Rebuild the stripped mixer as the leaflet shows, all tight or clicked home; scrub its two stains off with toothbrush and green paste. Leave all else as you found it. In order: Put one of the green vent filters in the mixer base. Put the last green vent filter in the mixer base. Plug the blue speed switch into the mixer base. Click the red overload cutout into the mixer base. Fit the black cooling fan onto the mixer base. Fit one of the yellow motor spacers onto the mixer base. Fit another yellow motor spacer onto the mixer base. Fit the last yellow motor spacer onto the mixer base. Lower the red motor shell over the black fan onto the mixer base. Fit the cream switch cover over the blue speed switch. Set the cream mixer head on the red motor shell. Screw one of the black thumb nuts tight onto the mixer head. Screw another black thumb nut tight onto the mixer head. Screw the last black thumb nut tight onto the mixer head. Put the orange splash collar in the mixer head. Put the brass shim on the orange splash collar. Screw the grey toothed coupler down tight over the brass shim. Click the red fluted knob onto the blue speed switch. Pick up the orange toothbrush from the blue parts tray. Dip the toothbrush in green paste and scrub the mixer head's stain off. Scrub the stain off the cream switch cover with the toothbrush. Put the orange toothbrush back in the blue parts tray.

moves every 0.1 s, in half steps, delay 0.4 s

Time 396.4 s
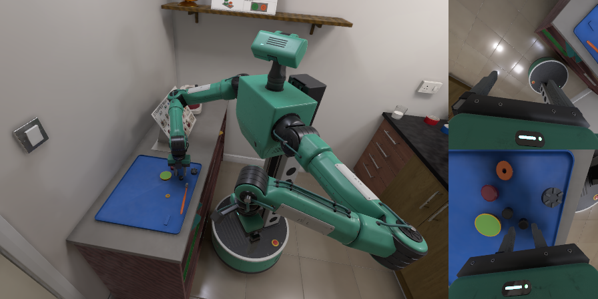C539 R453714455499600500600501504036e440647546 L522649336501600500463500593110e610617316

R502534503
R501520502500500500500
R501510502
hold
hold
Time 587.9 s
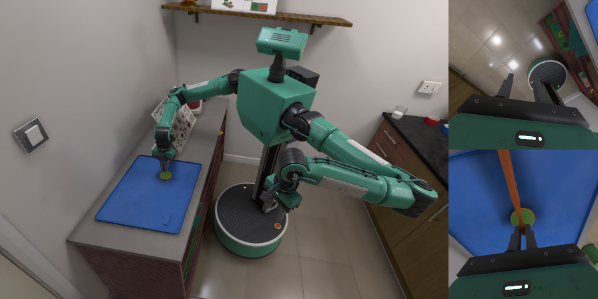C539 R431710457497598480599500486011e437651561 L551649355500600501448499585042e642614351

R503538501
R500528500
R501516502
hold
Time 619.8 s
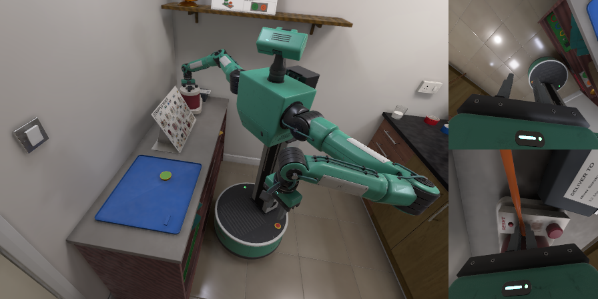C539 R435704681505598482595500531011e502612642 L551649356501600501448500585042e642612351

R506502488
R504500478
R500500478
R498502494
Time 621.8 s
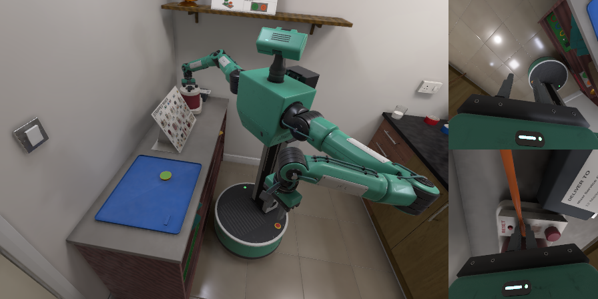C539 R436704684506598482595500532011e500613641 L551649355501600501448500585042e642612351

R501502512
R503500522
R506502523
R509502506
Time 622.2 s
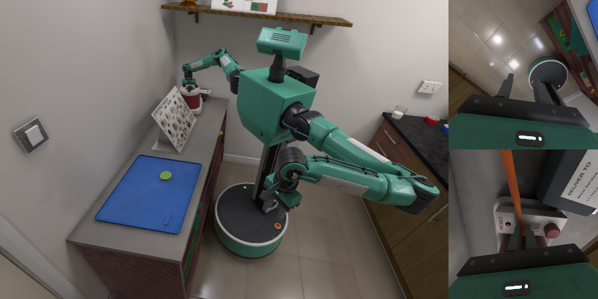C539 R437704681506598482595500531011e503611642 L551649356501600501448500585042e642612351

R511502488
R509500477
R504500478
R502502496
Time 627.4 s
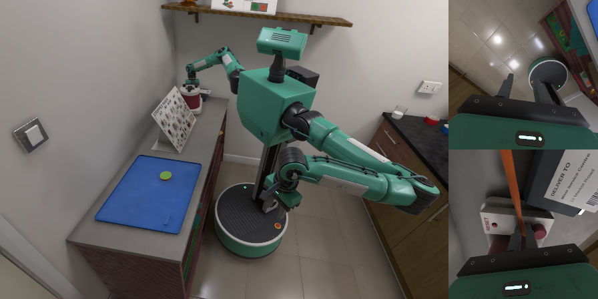C539 R444704683506598482595500532011e508608643 L551649356501600501448500585042e642612351

R506502505
R506502488
R504502478
R501502477
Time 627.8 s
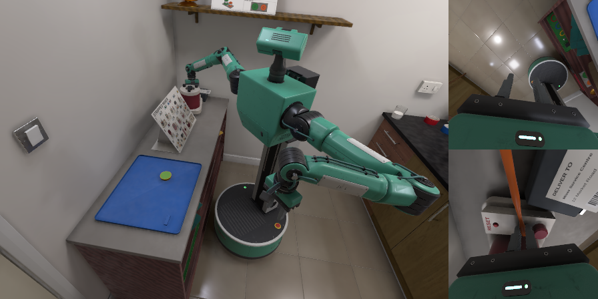C539 R444704684506598482595500532011e507609643 L551649355501600501448500585042e642612351

R499500491
R498500511
R500502522
R503502522
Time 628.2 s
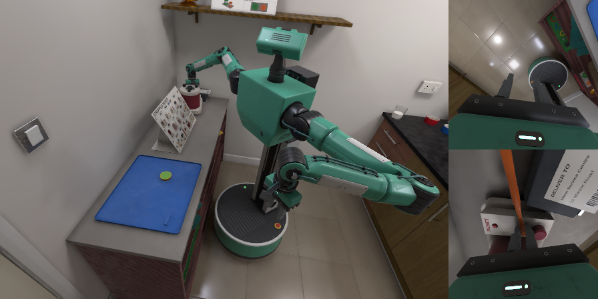C539 R444704683506598482595500532011e508608643 L551649356501600501448500585042e642612351

R505502507
R505502487
R504500478
R501500480
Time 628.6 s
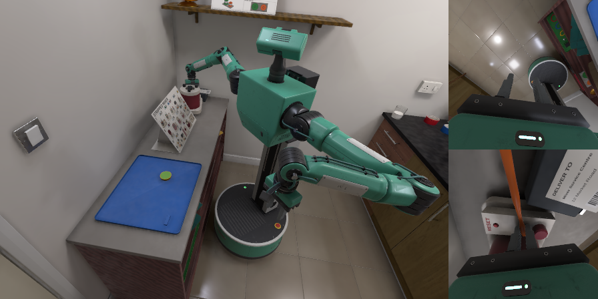C539 R444704683506598482595500532011e507609643 L551649355501600501448500585042e642612351

R498502494
R498502511
R500502522
R503502522
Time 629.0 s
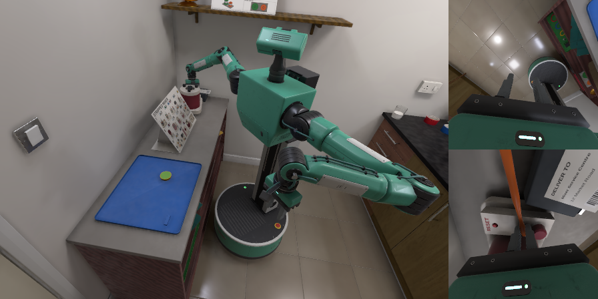C539 R444704682506598482595500532011e508608643 L551649356501600501448500585042e642612351

R505502507
R506502488
R504500478
R501500480
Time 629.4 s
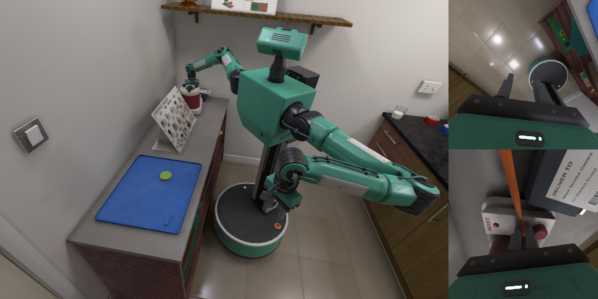C539 R444704683506598482595500532011e507608643 L551649355501600501448500585042e642612351

R499502496
R498502511
R500502522
R503502522
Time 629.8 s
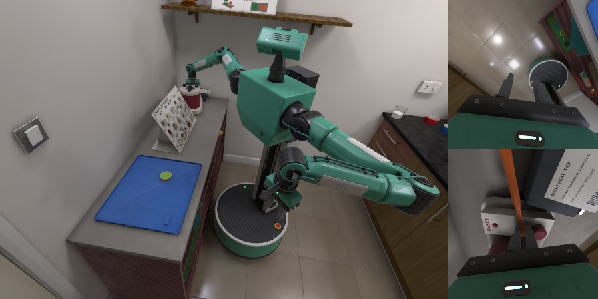C539 R444704682505598482595500532011e508607643 L551649356501600501448500585042e642612351

R505502507
R505502489
R504500478
R501500477
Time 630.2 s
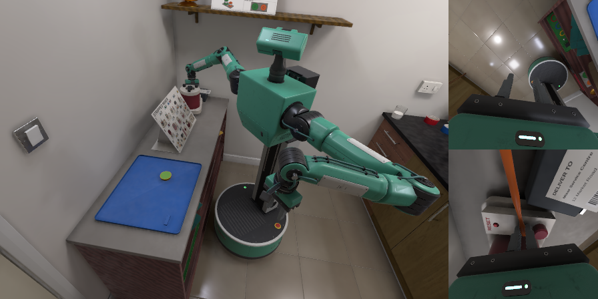C539 R444704683506598482595500532011e507608643 L551649355501600501448500585042e642612351

R499502496
R499502513
R499502513
R500502507
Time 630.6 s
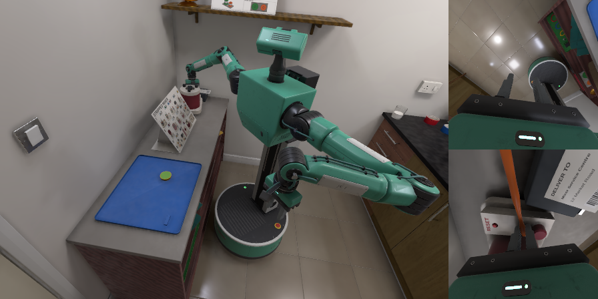C539 R444704682506598482595500531011e508607643 L551649356501600501448500585042e642612351

hold
hold
R495472503
R490442507
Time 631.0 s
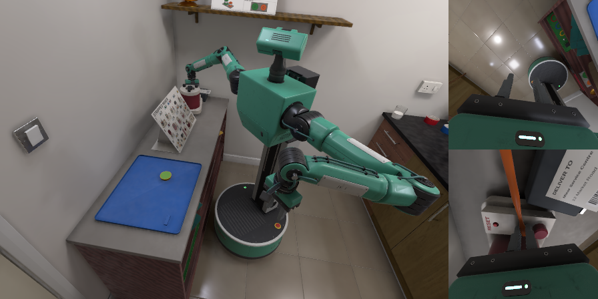C539 R444704683506598482595500532011e507608643 L551649355501600501448500585042e642612351

R490426507
R492424503
R496422501500498500500
R499420498
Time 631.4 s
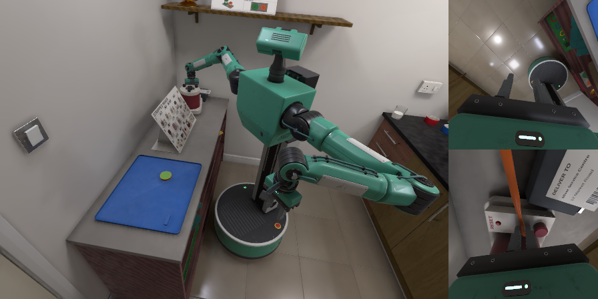C539 R442700683506598482595500532011e507607643 L551649356501600501448500585042e642612351

R500420500
R500428500
R502454499
hold
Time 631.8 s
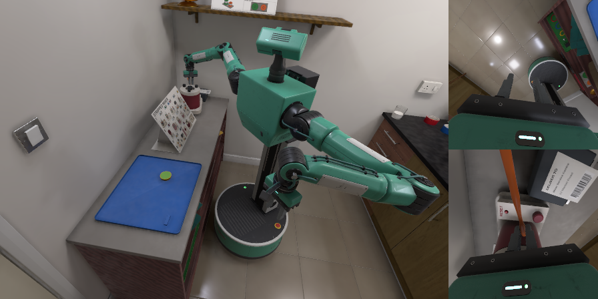C539 R441686684506598482595500532011e509601643 L551649356501600501448500585042e642612351

hold
hold
hold
hold
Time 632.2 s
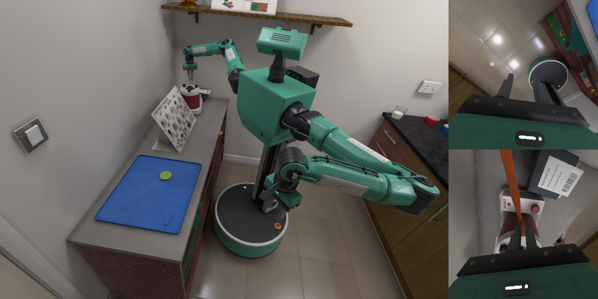C539 R441672684506598482595500532011e512596642 L551649356501600501448500585042e642612351

Re507510503
Re510526508
Re515534507
R501498502e513536505
Re511536505
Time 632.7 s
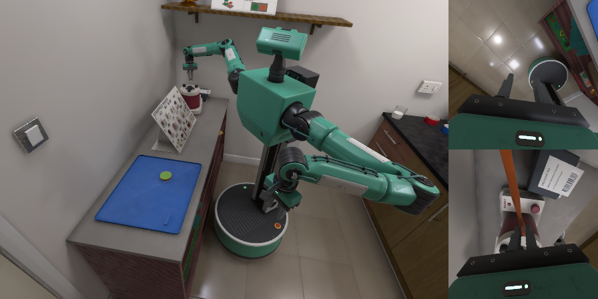C539 R440672684506598482595500532011e512596642 L551649356501600501448500585042e642612351

Re509534503
Re507532503
hold
hold
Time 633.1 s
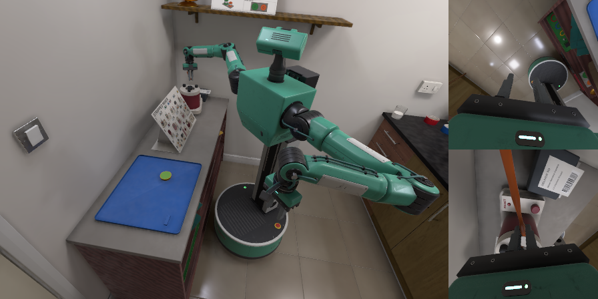C539 R440672684506598482595500532011e514602644 L551649356501600501448500585042e642612351

hold
hold
R504480481502506499500
R505462455503514498500e534488503
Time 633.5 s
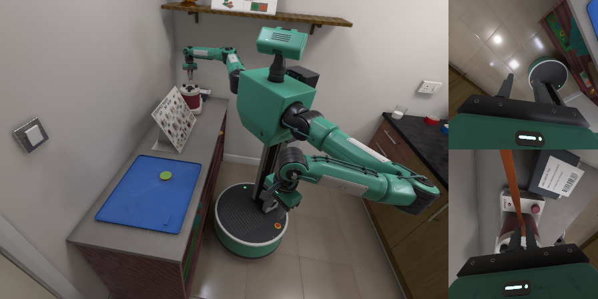C539 R440672684506598482595500532011e516608645 L551649356501600501448500585042e642612351

R508458424502524496500e548486503
R507464398500532493500e549484500
R508472381500538490500e539482500
R506478375500540490500
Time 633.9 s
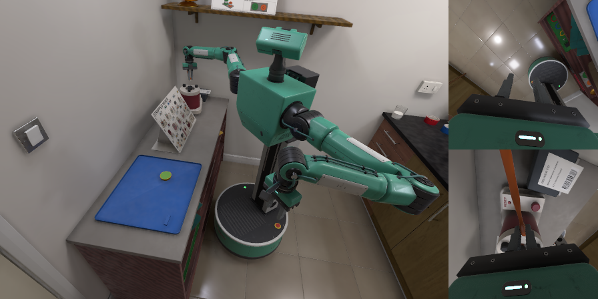C539 R440670681506598482596499529011e517607645 L551649356501600501448500585042e642612351

R506482372500540490500
R506486372500540490500
R505488370500540490500e506488498
R505488370500542490500e497496499
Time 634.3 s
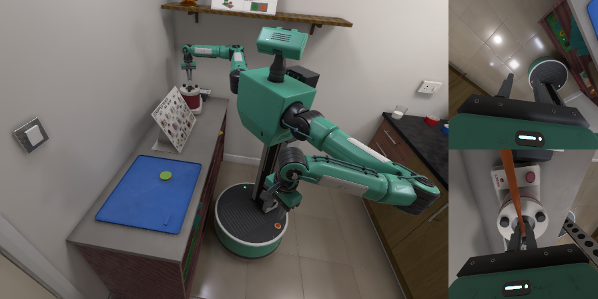C539 R441663659507598483600493505011e527604645 L551649356501600501448500585042e642612351

R506490372500542490500
R506492372502540489500
R506494372503540491500
R506494372503540491500e460498498
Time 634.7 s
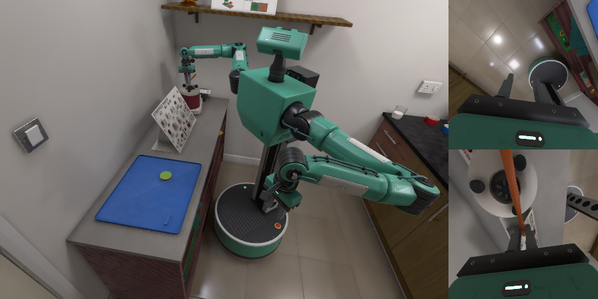C539 R442660631509598482596486475011e530599644 L551649355501600501448500585042e642612351

R506494372502540489500e451506500
R505494370502542489500
R505496373502542489500
R506496372503540491500
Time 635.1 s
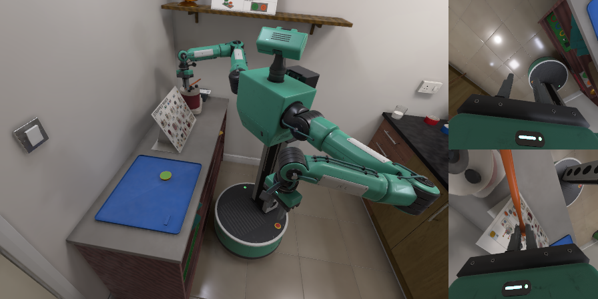C539 R443658603511598481582481447011e526597644 L551649355501600501448500585042e642612351

R508496373503540491500e409526485
R506496375502540489500
R505498373502540489500
R506498375503540491500 L498498504501498502500
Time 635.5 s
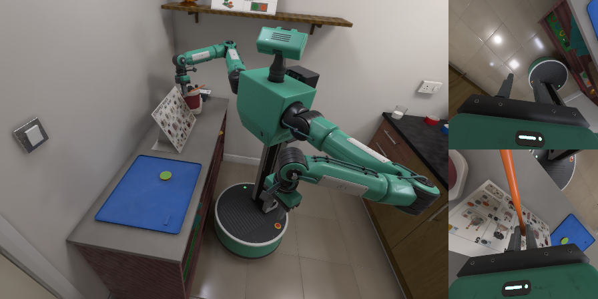C539 R444657575513597480560477424011e513597643 L551649355501600501448500585042e642612351

R506498375505542489500 L480494516506486505500
R504498376505542489500 L457490532514470510500
R504498376505540489500 L430484550525454515500e470388502
R504498376504540488500 L409478562533444516500e453398498
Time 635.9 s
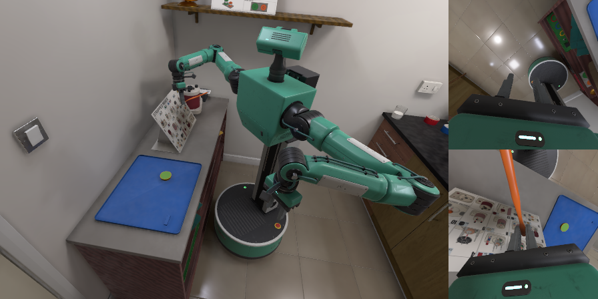C539 R445657547515597479533475409011e491604638 L551649356500600501448500585042e642612351

R505498373504542488500e396548392 L400474569539438514500e443410498
R505500373505542489500 L396474571543436514500
R506498375505540489500 L396474571546436510500
R509498375505540489500 L397472573551440506500
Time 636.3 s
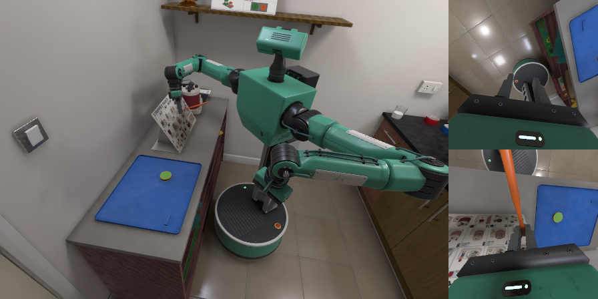C539 R446656519516596479503478403011e464617622 L539647363491599513428485568042e639595351

R506498375505540489500 L397470573553442503500
R506500375505540489500 L396470571555444499500
R506500375505540489500 L396470571558446496500e424504482
R504500376505540489500 L398470570561450494500e426536471
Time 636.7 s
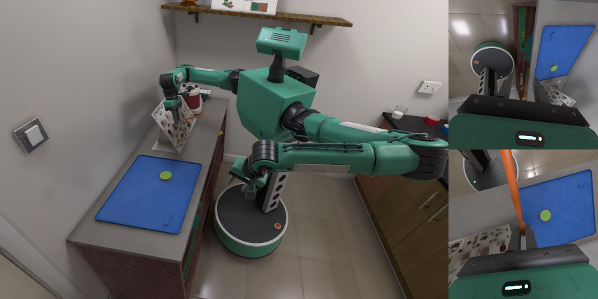C539 R446657494518596478475482405011e443626597 L519642376475592532410467527042e625578351

R504498378505540489500 L404470566562456491500e426540473
R505500385505538489500 L411472561558460489500e428538479
R504500410503530491500 L430476550548470492500e439534486
R502498436503522493500 L448480538536480492500e454524490
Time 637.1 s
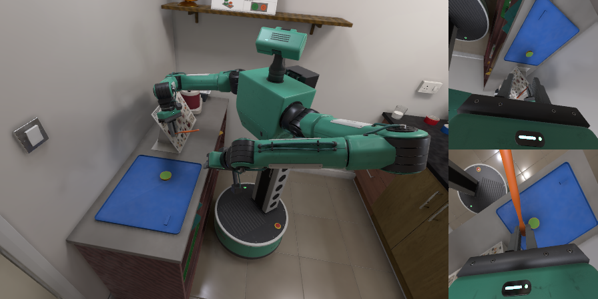C539 R448657463520595477444491418011e432630569 L494636394457573554410471468042e609572349

R500498468 L474486523519490496500e472514495
L492494510507496500500
hold
hold
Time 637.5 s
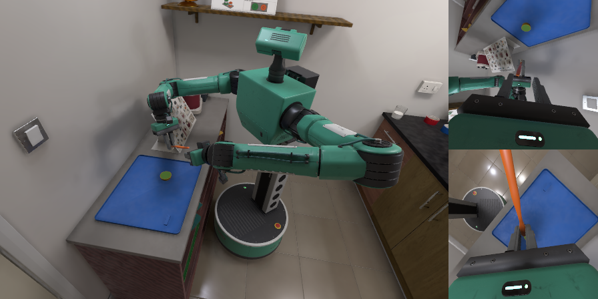C539 R448657440521595476425500434011e429631545 L476631405447554566421496439042e595579345

hold
hold
R499500503
R498500504 L501498502
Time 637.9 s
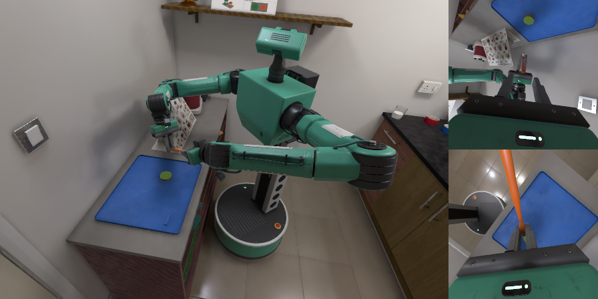C539 R448657437521595475423500436011e430631541 L474630407445550567423500436042e592580345

hold
hold
R502498503 L501498502
hold
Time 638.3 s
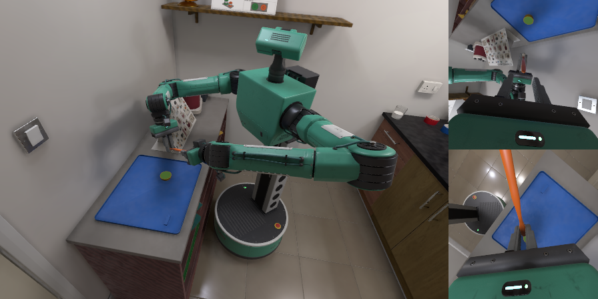C539 R448657437521595475423500436011e430631541 L474630406445550567423500436042e592580344

L497504509
L487518523499502498500
L473530538498502497500e447508500
L462536548e431516502
L462536551
L472526541
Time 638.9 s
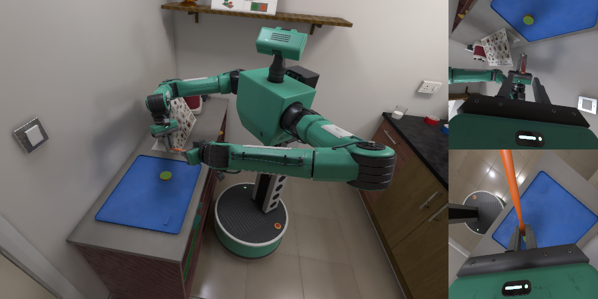C539 R448657438521595475423500436011e430631541 L473631407445550567423500437042e591580344

L484514526e467514501
L495506513
hold
L503498501
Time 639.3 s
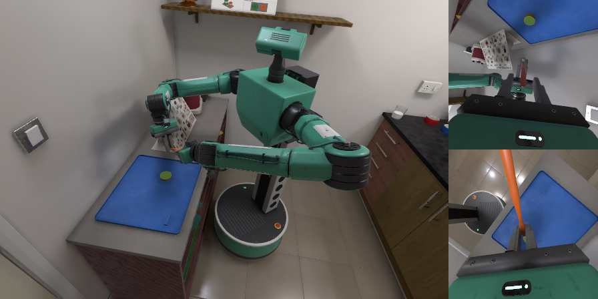C539 R448657438521595475423500436011e430631541 L466638416447552567422501437042e578582345

hold
hold
L501498502500500500460
R501498502 L501498502500500500460
L501498502500500500464
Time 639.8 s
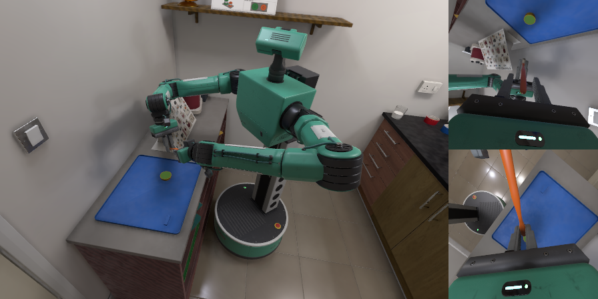C539 R448657438521595475423500436011e430631541 L464641419446552567422501437042e574583345

hold
hold
hold
hold
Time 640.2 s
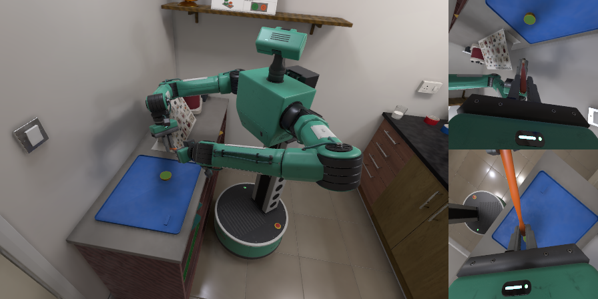C539 R448657438521595475423500436011e430631541 L464641419447551567422501437012e574583345

hold
L504498502
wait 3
R501498502500502500540
R501498502500502500540
R501498502500500500532
hold
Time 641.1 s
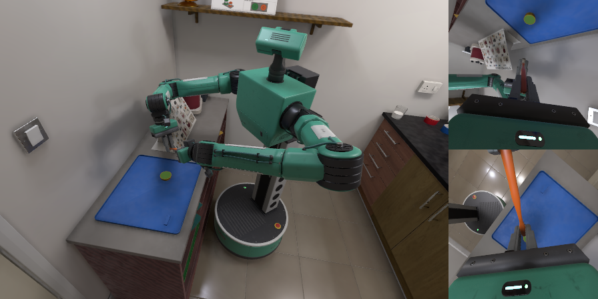C539 R448657438521595475423500436011e430631541 L464641419446551567422501437011e575583345

hold
hold
L502498503487510516500
L502498503462534548500
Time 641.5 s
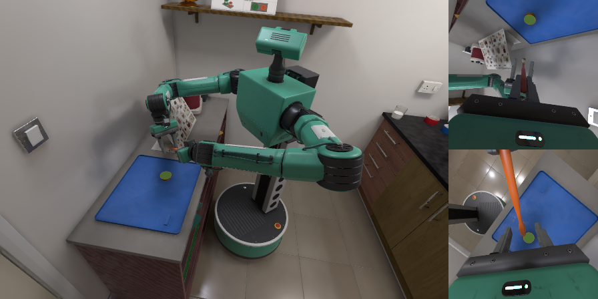C539 R448657438521595475423500436057e430630541 L464641419447552567422501437011e575583345

L501498502444554570500e497530492
L501498502437560578500e496512498
L501498502436562580500e497502499
L502498503435562581500e497502499
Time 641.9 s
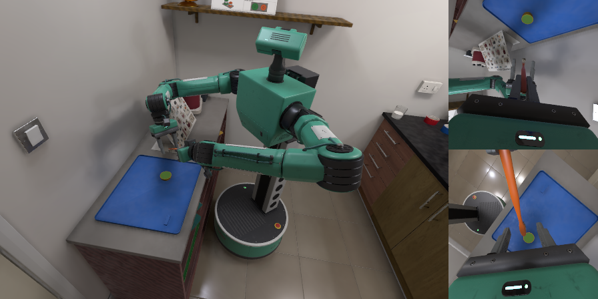C539 R448657438521595475423500436058e430630541 L464641419446551567419489443011e575584345

L501498502435562581500e493506500
L501498502436560580500e496502501
L501498502436560580500e496502501
L502498503435560579500e497502499
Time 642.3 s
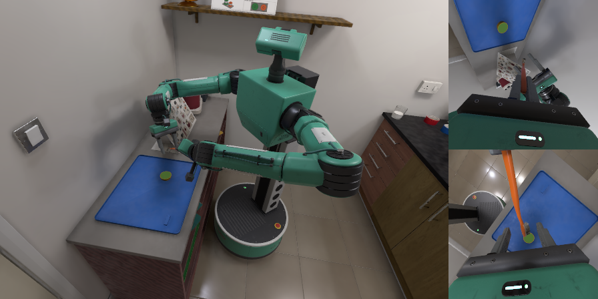C539 R448657438521595475423500436058e429631541 L464641419446551567431428500011e575587344

L502498503435562579500e494504499
L502498503436562580500e493504500
L501498502436560580500e496502501
L501498502435560581500e496502501
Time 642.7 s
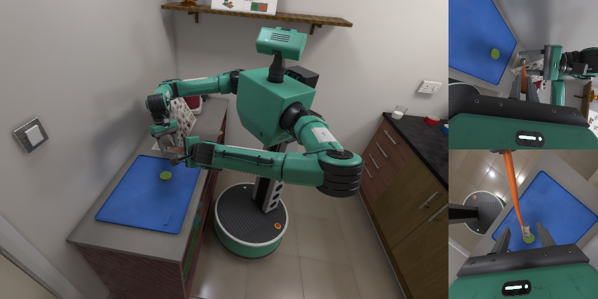C539 R448657438521595475423500436058e430631541 L464641419446551567495419558011e575587344

L501498502448550565500e496502501
L502498503474526533500
hold
L501498502498500501500
